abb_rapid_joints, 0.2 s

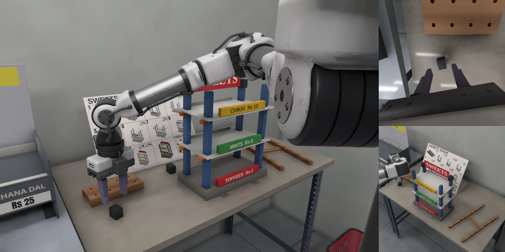R joints 38 96 -111 106 -90 68 50, 711 95 69, 0 0 -100, 28 -96 0, 47. Torso joints 662. Base. Camera 104 289 457, 77 -56 -31, -58 -81 1
MoveAbsJ [38.1,96.2,-111.4,105.5,-89.9,67.7,50.1], vmax, fine, tool0;
g_MoveTo 47.0;
Set_torso [662.4];
Set_base [0.0,0.0,0.0];

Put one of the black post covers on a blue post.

MoveAbsJ [38.0,96.0,-111.6,105.5,-90.2,67.4,50.2], vmax, fine, tool0;
Set_base [0.1,0.0,0.0];
